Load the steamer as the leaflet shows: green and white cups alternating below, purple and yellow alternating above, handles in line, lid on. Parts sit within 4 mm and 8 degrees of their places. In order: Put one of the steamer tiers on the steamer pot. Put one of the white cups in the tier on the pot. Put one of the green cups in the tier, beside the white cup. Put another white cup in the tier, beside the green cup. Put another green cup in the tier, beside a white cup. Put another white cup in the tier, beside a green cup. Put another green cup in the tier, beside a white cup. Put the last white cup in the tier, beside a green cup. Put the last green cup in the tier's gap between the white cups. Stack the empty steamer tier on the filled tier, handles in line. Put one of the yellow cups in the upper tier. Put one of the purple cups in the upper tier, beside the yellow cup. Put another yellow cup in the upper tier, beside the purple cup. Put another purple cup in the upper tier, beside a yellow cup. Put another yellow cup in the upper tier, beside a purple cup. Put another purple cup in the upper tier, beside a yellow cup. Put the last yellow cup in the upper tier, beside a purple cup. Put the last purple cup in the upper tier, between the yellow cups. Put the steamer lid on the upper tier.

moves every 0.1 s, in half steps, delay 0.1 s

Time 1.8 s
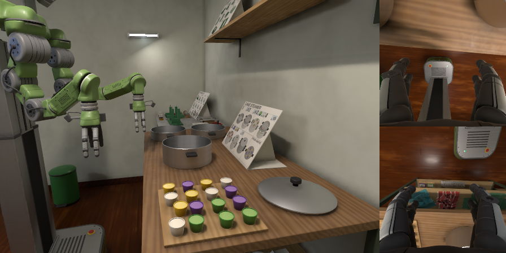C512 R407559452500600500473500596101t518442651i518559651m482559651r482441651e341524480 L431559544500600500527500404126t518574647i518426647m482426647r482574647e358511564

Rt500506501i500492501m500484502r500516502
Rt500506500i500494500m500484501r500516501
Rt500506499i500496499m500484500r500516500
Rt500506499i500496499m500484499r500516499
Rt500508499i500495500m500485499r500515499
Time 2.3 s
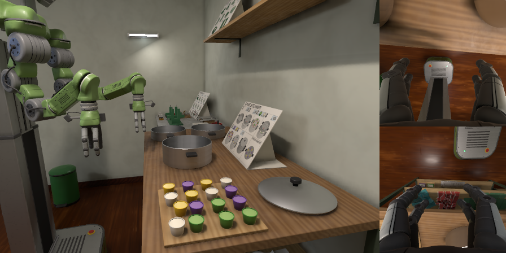C512 R407559452500600500473500596082t518451651i518549651m482535653r482465653e341524480 L431559544500600500527500404126t518574647i518426647m482426647r482574647e358511564

Rt500510498i500494499m500485498r500515498
Rt500510497i500495499m500485497r500515497
Rt500510497i500496499m500485497r500515497
Ri500496499m500487496r500513496
Ri500495499
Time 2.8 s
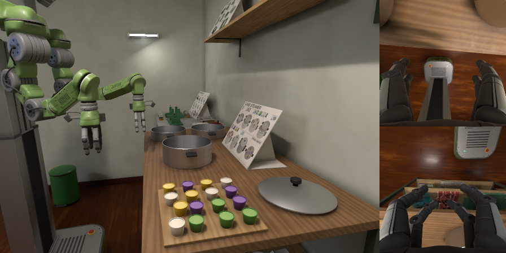C512 R407559452500600500473500596059t518466647i518542650m482512649r482488649e341524480 L431559544500600500527500404126t518574647i518426647m482426647r482574647e358511564

R497498503i500495499
Ri500496498
R496498501i500496498
R496498501i500496498
hold
B501499500
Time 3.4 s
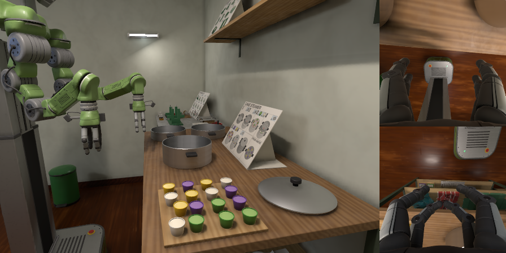C512 R407559452500600500473500596051t518467647i518534647m482508647r482492647e341524480 L431559544500600500527500404126t518574647i518426647m482426647r482574647e358511564

B505495499
B513487497
B522477495
B530468494
B536461492
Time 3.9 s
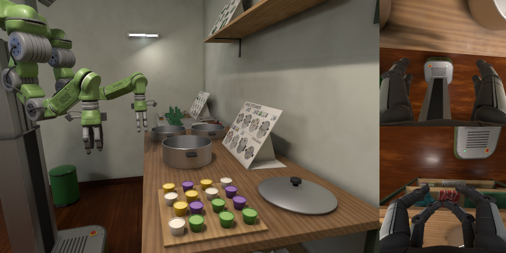C512 R413558447500600500474500597050t518467647i518533647m482508647r482492647e350524474 L437558540501600500526499403126t518574647i518426647m482426647r482574647e368511558

B542456491
B545453490
B546451490
B545452490
B543455491
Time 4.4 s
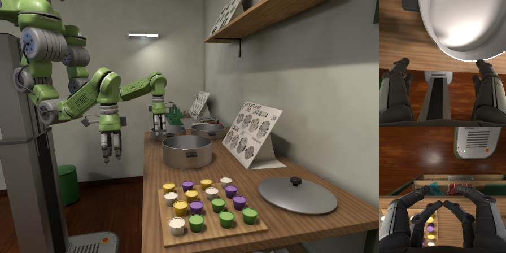C512 R440559425500600500477500597050t518467647i518533647m482508647r482492647e377524455 L468559517500600500522500403126t518574647i518426647m482426647r482574647e398511538

B539459492
B533465493
B526472494
B518481496
B509491498
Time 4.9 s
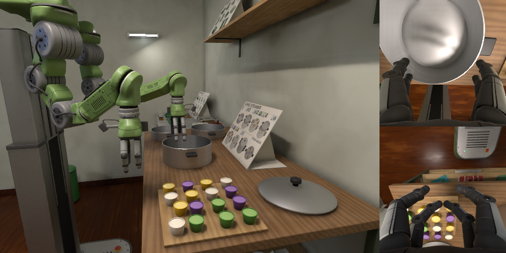C512 R459559408499600500480499598050t518467647i518533647m482508647r482492647e395523441 L489559499499600500520501402126t518574647i518426647m482426647r482574647e417511524

hold
hold
hold
hold
hold
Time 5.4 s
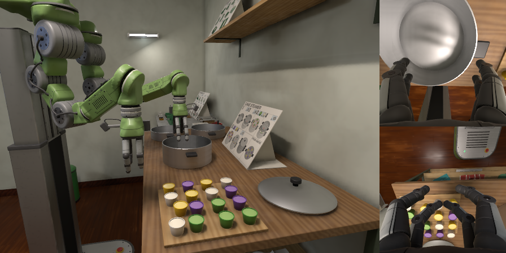C512 R459558408500600500480500598050t518467647i518533647m482508647r482492647e396524441 L489559499500600500520500402126t518574647i518426647m482426647r482574647e419511523

hold
hold
hold
hold
hold
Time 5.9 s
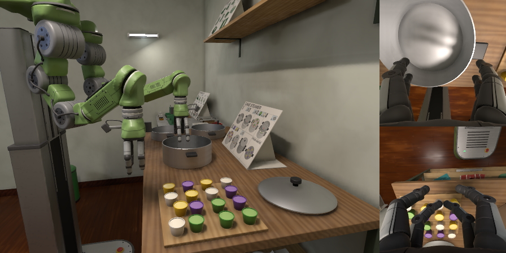C512 R460559407500600500480500598050t518467647i518533647m482508647r482492647e396524441 L490559498500600500520500402126t518574647i518426647m482426647r482574647e419511523

R507504490500512500500 L503500530499492499500t500496500i500504500m500504500r500496500
R518508478500526500500e523504486 L510502557497484500500t500490500i500510500m500510500r500490500
R520508478500534500500e523500486 L512502568494472500500t500488500i500512500m500512500r500488500
R516506482500538500500e516498491 L512500565494464497500t500490500i500511500m500511500r500489500
R512504486499538499500e513500493 L508500561494462497500t500493500i500511500m500511500r500489500
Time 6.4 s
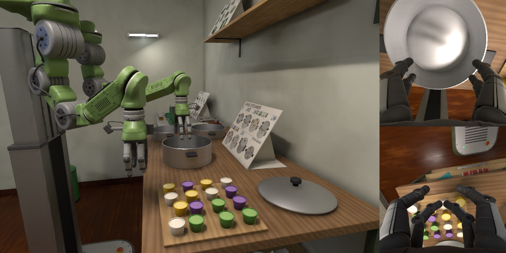C512 R463561404499600501499499600050t518467647i518533647m482508647r482492647e400524438 L493559508500600497534497406109t518563647i518437647m482437647r482563647e418513529

R509502486499538499500e513502493 L506500558494462497500t500495500i500511500m500511500r500489500e500506514
R509504486499538499500e509500495 L506500555493462496500t500495500i500511500m500511500r500489500e496512525
R510504485500538500500 L507500554494462494500t500494500i500511500m500511500r500489500
R510506488500538500500 L508502555496462496500t500493500i500511500m500511500r500489500
R512504486499538499500e513500493 L510500554496462496500t500492500i500511500m500511500r500489500
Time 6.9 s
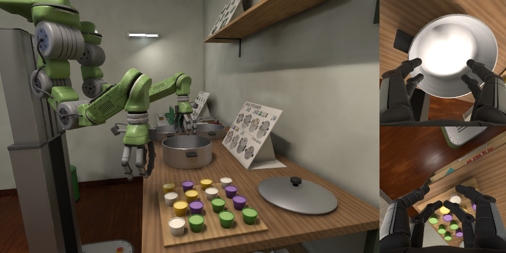C512 R466562399500600501533500594050t518467647i518533647m482508647r482492647e404524436 L495560523506600493564491424083t518553647i518454647m482454647r482546647e417517535

R512504486499536499500e512496492 L508500555494460494500t500491500i500512500m500512500r500488500e500502511
R512504486500536500500e513496490 L507500554496460493500t500491500i500512500m500512500r500488500
R509506486500538500500e513498490 L506502555496462493500t500491500i500512500m500512500r500488500
R510504485499538499500e513498490 L506502555497462494500t500490500i500511500m500511500r500489500e497510511
R512504486499538499500 L507500554497462494500t500488500i500506500m500506500r500494500
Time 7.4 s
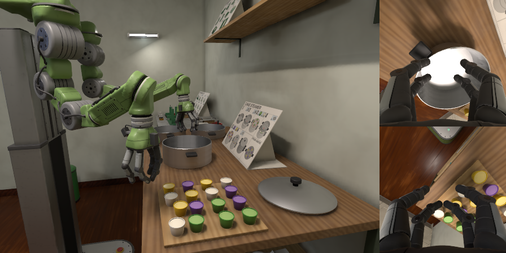C512 R470564395500600500563500578050t518467647i518533647m482508647r482492647e407523433 L498560537514599492586484451052t518539647i518471647m482471647r482529647e415519540

R512504486499538499500 L507500554499462493500t500488500i500504500m500504500r500496500
R512504486500538500500 L507502554499462493500t500497499i500505499m500505499r500495499
R510504485500536500500 L507500554499460493500t500491497i500517495m500517495r500483495
R510504485499536499500 L509500553499460493500t500495500i500501500m500501500r500499500
R510504485499538499500 L509500553500462492500t500492499i500507498m500507498r500493498
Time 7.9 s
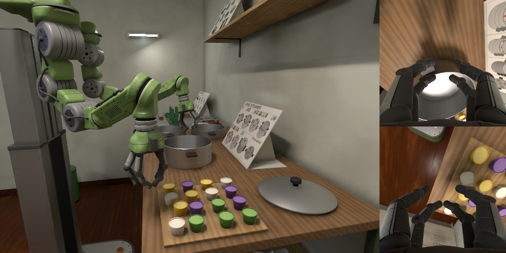C512 R473566391500600500585500552050t518467647i518533647m482508647r482492647e411525430 L501561551521598496596478485024t518525645i518485645m482485645r482515645e414521544

R512504486499538499500 L507502554500462492500t500500501i500492502m500492502r500508502
R510504488500538500500 L507500554500462492500
R510504488500538500500 L509502553502462493500
R510506485500538500500 L509500553502460493500
R510506485499536499500 L509502553503460494500
